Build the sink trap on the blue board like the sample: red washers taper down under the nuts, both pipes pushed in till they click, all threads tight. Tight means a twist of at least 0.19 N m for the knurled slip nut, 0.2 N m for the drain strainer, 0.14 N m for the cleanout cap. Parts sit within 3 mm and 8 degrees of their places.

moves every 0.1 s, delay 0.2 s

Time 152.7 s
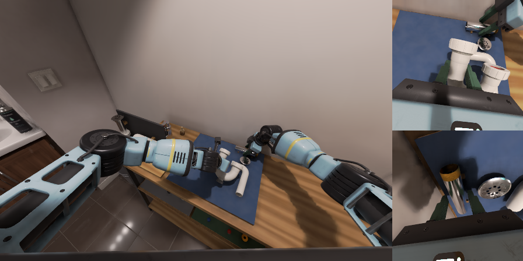C540 R576653380478593530454517413046e602585289 L530636353537573557583501444035e440568306

R501500500500500500460
R500500500500500500460
R500500500500500500460
R501499501500501500469
R501500501 L500500500
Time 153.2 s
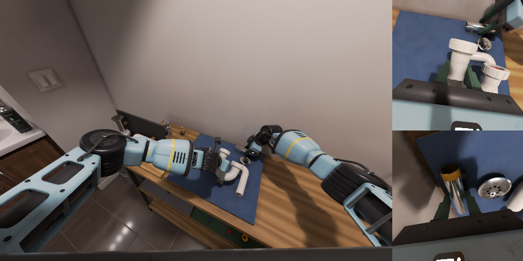C540 R576652380478593530454517413036e602585289 L530636353537573557583501444035e440568306

hold
R501500501501500500500
hold
hold
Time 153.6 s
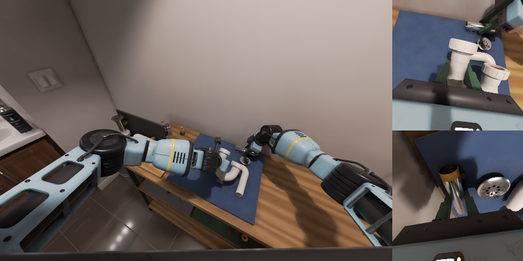C540 R576652380477593529454516413031e602585289 L530636353537573557583501444035e440568306

R501489501
R501477501
R499466500500498500500
R497461499502494499500
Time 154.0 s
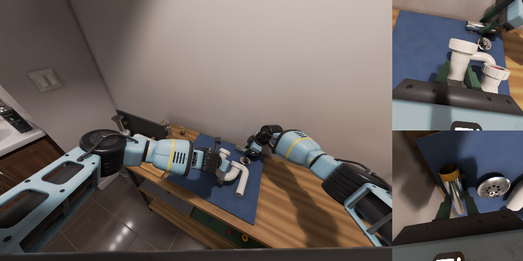C540 R576652380478593530454517413031e603585289 L530636352537573557583501444035e440568306

R488458498507481495500
R478459496511467492500
R468461495514461490500
R462462494516460489500
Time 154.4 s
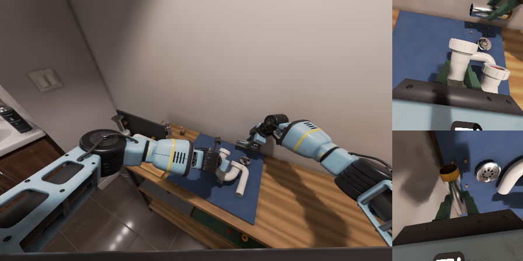C540 R574635380477592532466523409031e608578288 L530636353537573557583501444035e440568306

R456464494516460489500
R455464494516461489500
R455467494516463489500
R458471494516465489500e492486509
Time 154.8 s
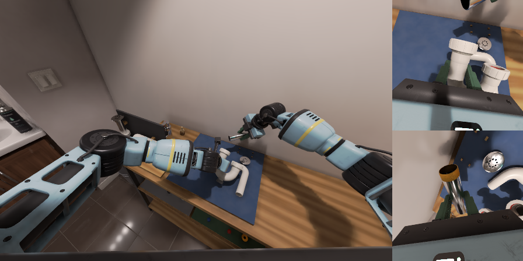C540 R558618378471589536527544414031e609573289 L530636353537573557583501444035e440568306

R463475494515469489500
R469478495514474491500
R476484497511478493500
R482488498508483494500
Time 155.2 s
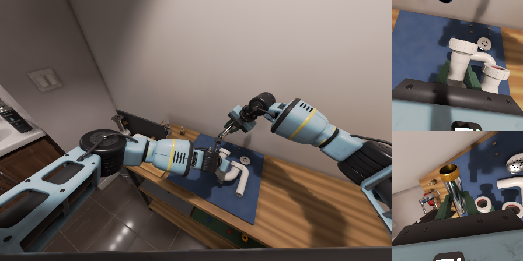C540 R540605375467585540572551452031e606568293 L530636353537573557583501444035e440568306

R491493499505491497500
R497498499
R500500500500500500500
hold
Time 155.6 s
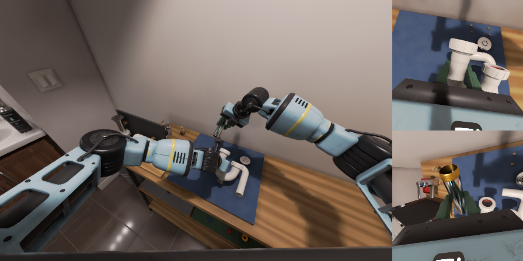C540 R532600375464583542585548479031e603566295 L530636353537573557583501444035e440568306

hold
hold
hold
R507507499
R514514499
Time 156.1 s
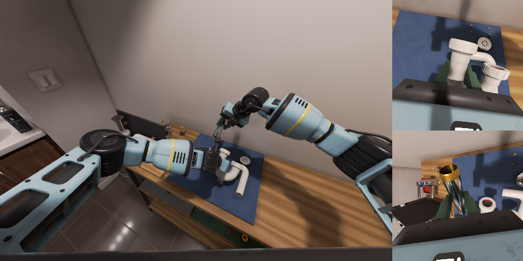C540 R531600375464583542585548479031e603566295 L530636353537573557583501444035e440568306

R517518498
R517517498
R517518498
R517518498
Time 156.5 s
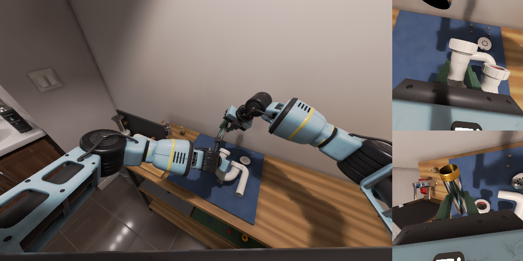C540 R536605374464583542585548479031e606568293 L530636353537573557583501444035e440568306

R516519497
R514518496
R507516493
R500512491
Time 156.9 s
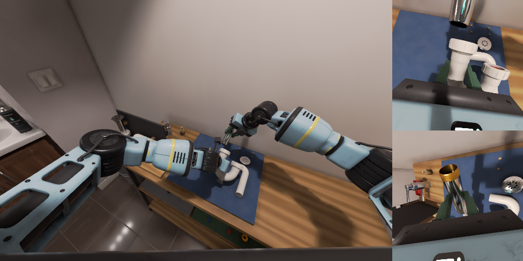C540 R543613373464583542585548479031e611572289 L530636353537573557583501444035e440568306

R496510491
R495507492
R496505493
R495505493
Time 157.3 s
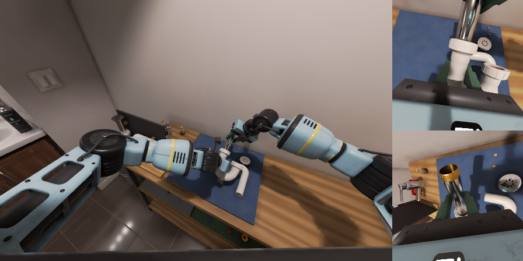C540 R545619370464583542585548479031e613574286 L530636353537573557583501444035e440568306

R495505494
hold
hold
hold
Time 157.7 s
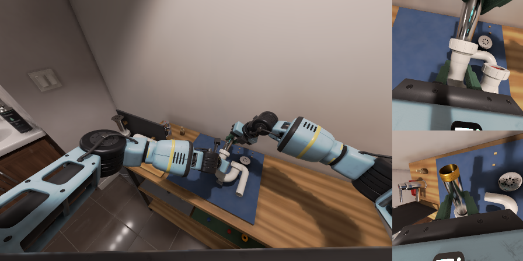C540 R544620369465583544585548479031e613575286 L529637352537574556583501444035e440568306

hold
R498501498
R499499500
R500499500
R501499498
R500501496
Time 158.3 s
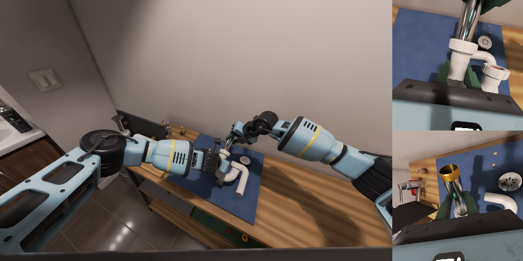C540 R544619369464583543585548479031e613575286 L529637352537574557583501444035e440568306

R498502496
R497503496
R497502496
R499501498
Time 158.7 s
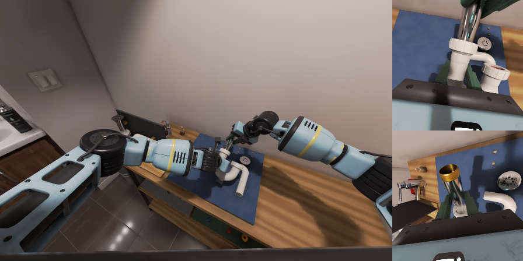C540 R544620368464583542585548479031e614575286 L530636353537573557583501444035e440568306

hold
hold
hold
hold
R499500499
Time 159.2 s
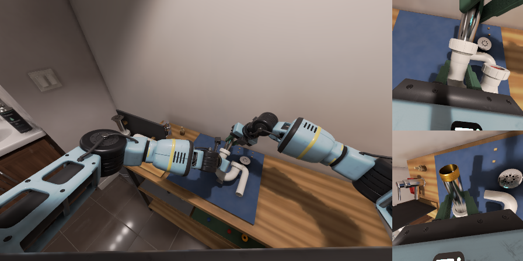C540 R544620367464583542585548479031e614575285 L530636353537573557583501444035e440568306

R498502497
R497503496
R498503496
R498503496
R498503496
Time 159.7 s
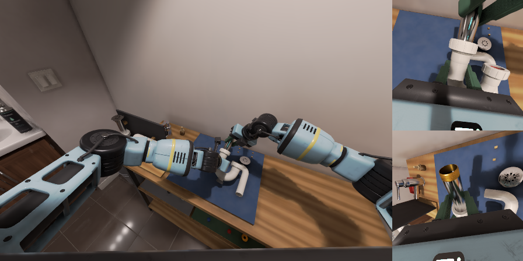C540 R543621366464583542585548479031e614576285 L530636353537573557583501444035e440568306

R497503496
R497503496
R497503496
R498503496
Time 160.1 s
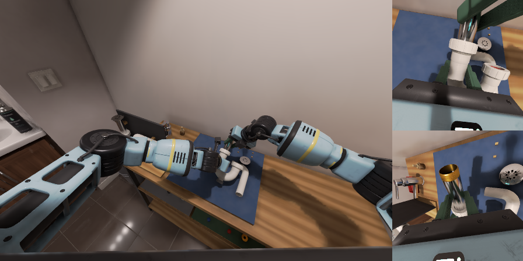C540 R542622364464583542585548479031e614576284 L530636353537573557583501444035e440568306

R498503496
R497503495
R496504494
R496505494
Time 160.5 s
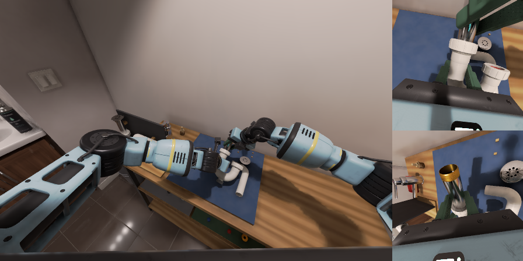C540 R541624363464583543585548479031e614577284 L530637352537573557583501444035e440568306

R495506493
R494507492
R493507491
R493508490
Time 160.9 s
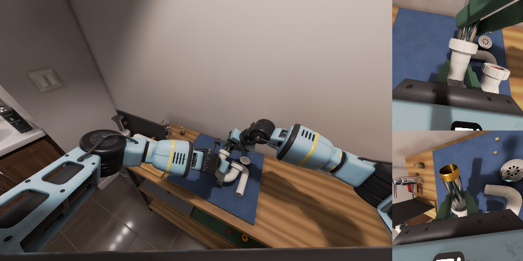C540 R540624362464583544585548479031e614578283 L529637352537574557583501444035e440568306

R493509489
R492510489
R500500500499499500500 L500499500500500500500
R500499501
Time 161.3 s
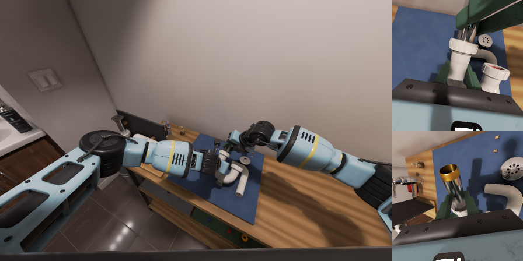C540 R540625361465582545585548479031e615578283 L529638351537574556583502444035e439569305

R500499501499499500500
R500500500
hold
hold
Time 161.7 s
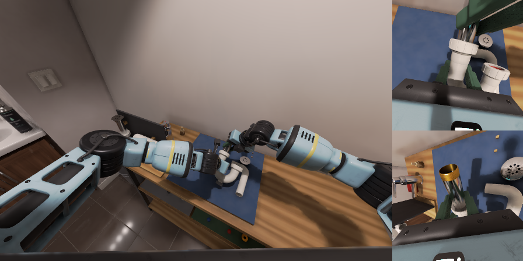C540 R540625361464583544585548479031e615578283 L529638351537574556583501444035e440568305

R501499502498499500500
R502498503
R502498503499499500500
hold
hold
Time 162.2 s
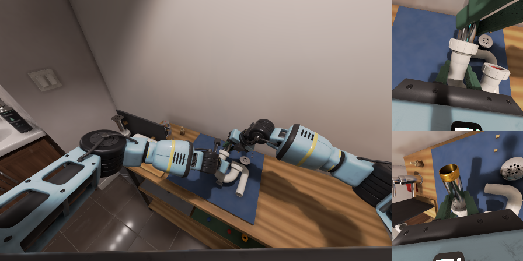C540 R540625362464583542585548478031e614578284 L529638351536574556583501444035e440568305

hold
hold
R500500500
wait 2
L500500499
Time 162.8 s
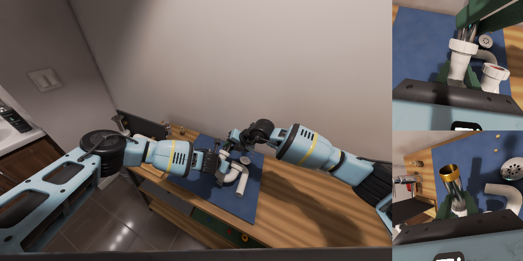C540 R540625362464583542585548479031e614578284 L529638351536574556583502444035e440568305

R500500500
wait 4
R500500500500500500540
R500500500500500500540
R500500500500500500540
hold
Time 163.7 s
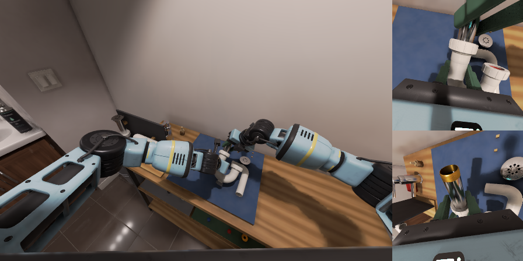C540 R540625362464583542585548478043e614578284 L529638351537574556583502444035e440568305

hold
hold
R502494498
R507484494
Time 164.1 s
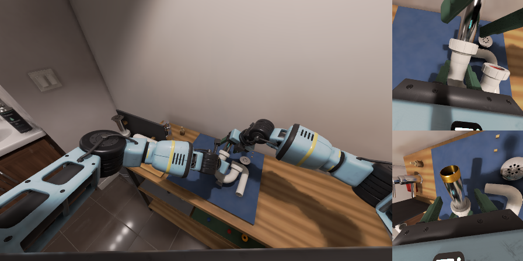C540 R540625362464583542585548478076e614578284 L529638351537574556583502444035e440568305

R513476490499500499500 L499498501502500499500
R518473486497500498500 L497497501505502499500
R524485488492500494500 L488492504511504500500
R532509496485501488500 L475484510519506500500
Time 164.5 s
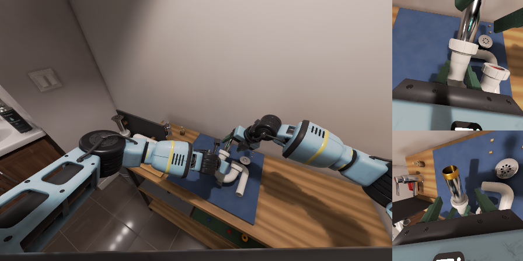C540 R544617359465584541586547478076e617575282 L529637351538573558582502443035e439569305

R535529504481501485500 L465480513524506500500
R533539508482501485500 L461481514524506501500
R530541509485501487500 L465483512521505501500
R526538509487501489500 L470487510518503501500
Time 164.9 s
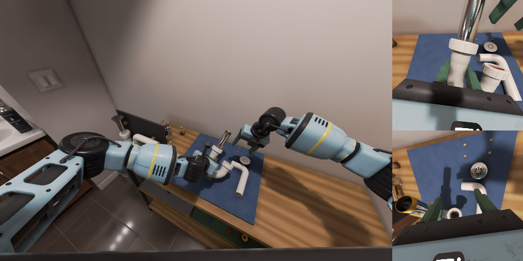C540 R558623357481596521591526469076e617571284 L517631355542554573577520440035e427569305

R520532507489501491500 L476492508516502502500
R515526506491500492500 L480495507514501502500
R510517504494500494500 L486497504510501501500
R505508502
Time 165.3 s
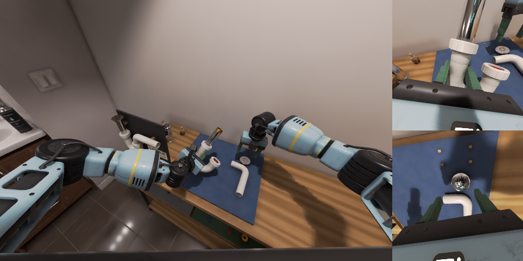C540 R568638361495600502593505464076e607574291 L504626360545535582573539444035e414572302

hold
R500500500500500499500 L501499500
hold
hold
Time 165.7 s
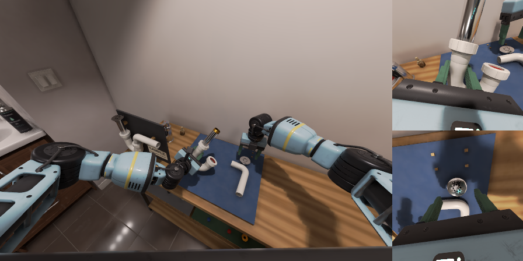C540 R570641361499600498593500464076e603575293 L502626360545530584572542446035e411574300

hold
hold
hold
R500508501
R499517502
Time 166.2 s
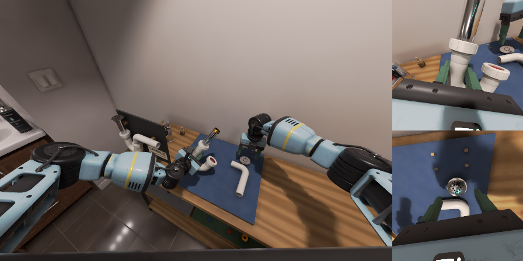C540 R570641361500600498593499465076e602575293 L502626360545530584572542446035e411574300

R499521501
R500519501
R500517500
R499514500
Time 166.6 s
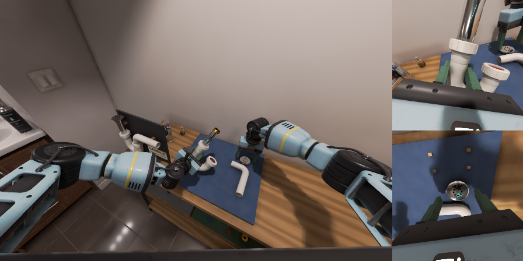C540 R570647362500600498593499465076e600577294 L502626360545531584572542446035e411574300

R500512500
R500509499
R500505500
R500502500
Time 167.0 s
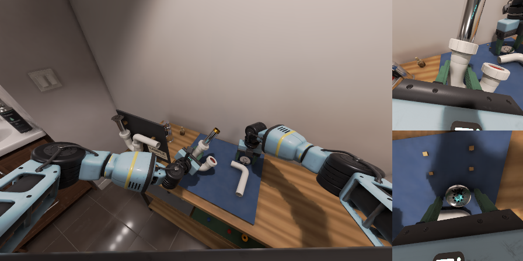C540 R570654362500600498594499465076e598580294 L502626360545531584572542446035e411574300

R500500500
hold
R500500500500500500460
R500500500500501500460
R500500500500500500460
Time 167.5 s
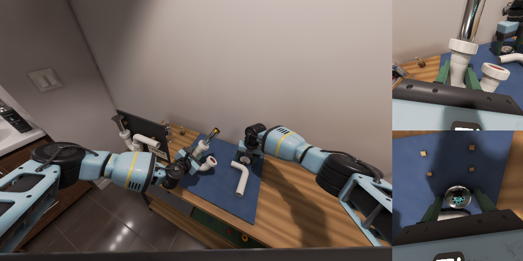C540 R570655362500600498594499465076e598581294 L502626360545530584572542446035e411574300

R499500500500500500460
R500500500500500500490
R500500500500500500490
R500500500500500501490
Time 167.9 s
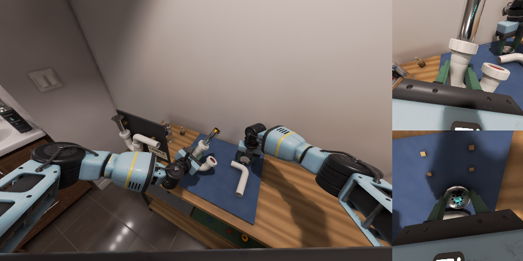C540 R570655362500600498593499464055e597581294 L502626360545531584572542446035e411574300

hold
R500500500500500500500
hold
hold
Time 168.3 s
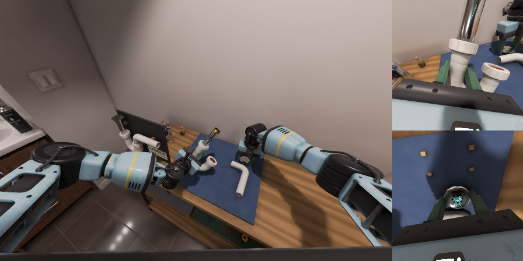C540 R570655362499600498593500464055e598581294 L502626360545531584572542446035e411574300

R500489500
R500477500500499501500
R497467501500494503500
R493462500498488506500
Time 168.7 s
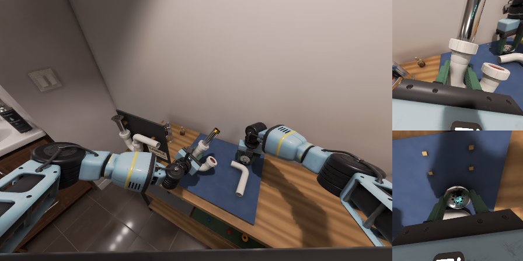C540 R569652362500600498593500464055e598580294 L502626360545531584572542446035e411574300

R484455500498480512500
R476451500498473516500
R471450500500471517500
R468450501501472518500
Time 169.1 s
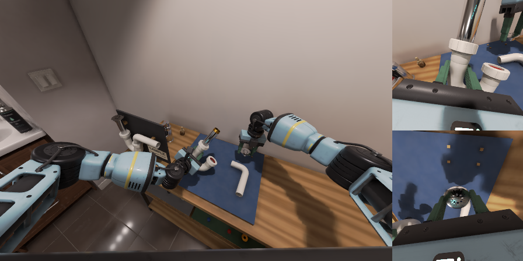C540 R565634362487599495598512487055e602574294 L502626360545530584572542446035e411574300

R467452501502473518500
R466452501504474518500
R467454500506476517500
R468457500507477517500 L500499500
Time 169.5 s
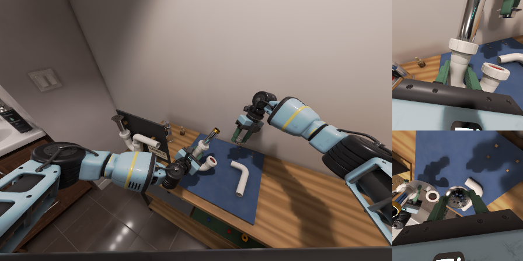C540 R550613363465593487589537528055e598567298 L502626360545531584572542446035e411574300

R471462501507480517500
R475467501506483515500
R480474500506486513500
R485480500506489510500
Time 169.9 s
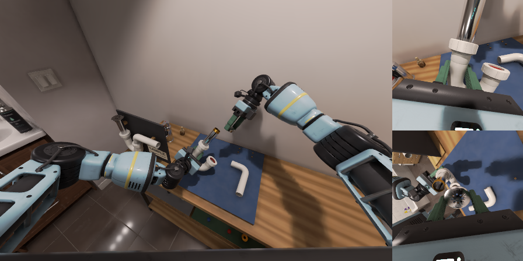C540 R537595363448583482563552558055e593563301 L502626360545531584572542446035e411574300

R492490500503494506500
R498497500501498502500
hold
R500500500
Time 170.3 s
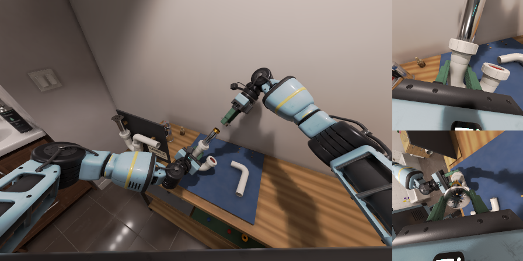C540 R532588363441578480548554569055e589561303 L502626360545530584572542446035e411574300

hold
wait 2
R495504498501500499500
R491508496502501499500
R489510496
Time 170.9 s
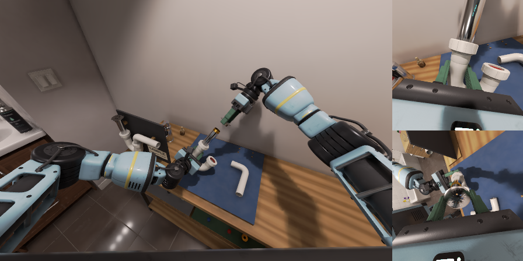C540 R532588363441578480548554569055e589561303 L502626360545530584572542446035e411574300

R490509497501501500500
R491509497
R493509497
R494507498
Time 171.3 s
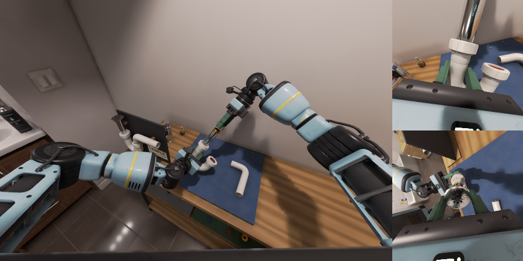C540 R527593362442579482550552570055e589564302 L502626360545531584572542446035e411574300

R495505499
R496504499
R497504498
hold
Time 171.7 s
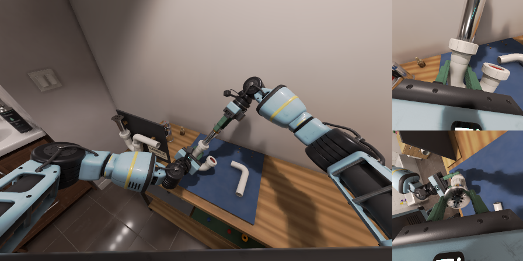C540 R525596361442579482550552570055e589566302 L502626360545530584573542446035e411574300

hold
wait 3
R499501499
R498502499
hold
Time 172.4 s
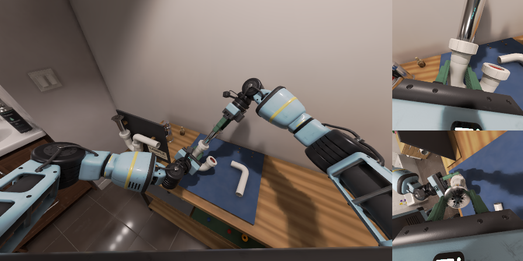C540 R524597361442579483550552570055e589567302 L502626360545530584573542446035e411574300

hold
R498501499500500500500
hold
hold
hold
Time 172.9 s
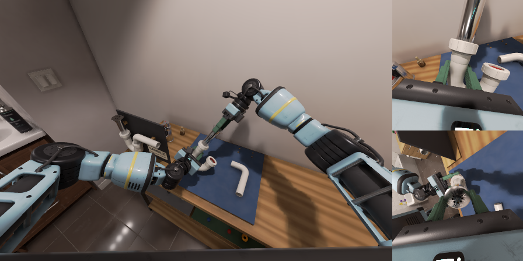C540 R524597361442580483550552570055e589567302 L502626360545530584573542446035e411574300

R499501500487517496500
R500501501475533492500
R500501501470540490500
R499501500470540489500
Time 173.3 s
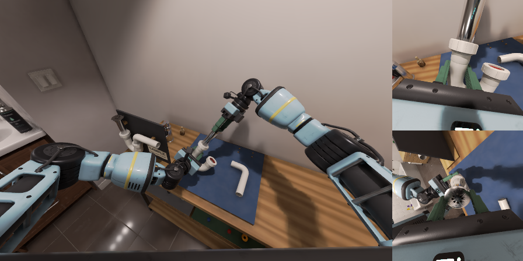C540 R524597361442579483563557553055e589567302 L502626360545531584573542446035e411574300

R499501499470540488500
R500501499469540488500
R500502499469540488500
R500502499469539488500
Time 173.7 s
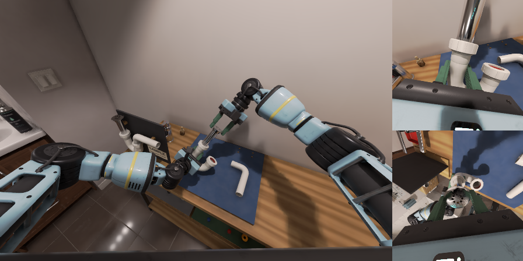C540 R523597361441579482581555480055e589565302 L502626360545531584573541446035e411574300

R501502499469539487500
R501502499468539487500
R500502499468539488500
R500502498468538489500
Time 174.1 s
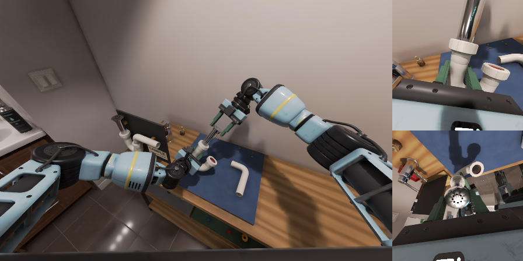C540 R523597361441579482559527424055e589564302 L502626360545531584573541446035e411574300

R501500498468538489500
R501499498467539490500
R502497499467539490500
R502497499470536491500
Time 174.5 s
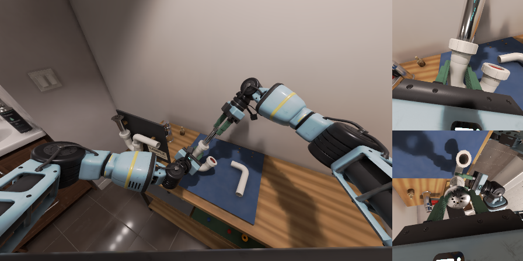C540 R524597362442580482496475403055e589562303 L502626360545531584572542445035e411573300

R501497499481522495500
hold
R501498499498501501500
hold
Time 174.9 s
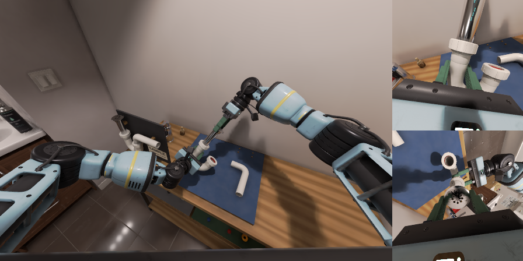C540 R524597362443579480454449427055e589560303 L502625360545531584572543445035e411573300

hold
hold
R500500500500500500500
hold
hold
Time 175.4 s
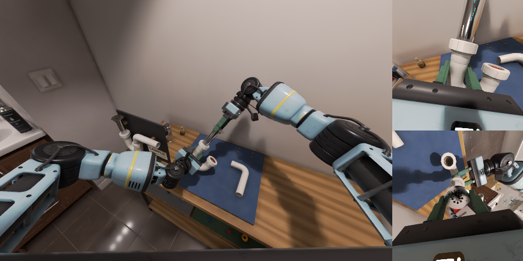C540 R524597362442579480454449428055e589560303 L502626360545531584572543445035e411573300

hold
R501499500500500500510
hold
hold
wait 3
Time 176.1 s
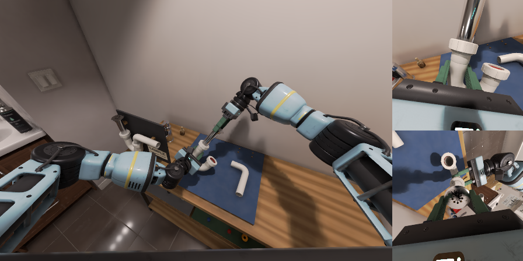C540 R524597362443580481454449428058e589560303 L502626360545530584572543445035e411574300

R500500500500499501500
R500499500508487505500
R500499499520471509500
R500499500529461511500
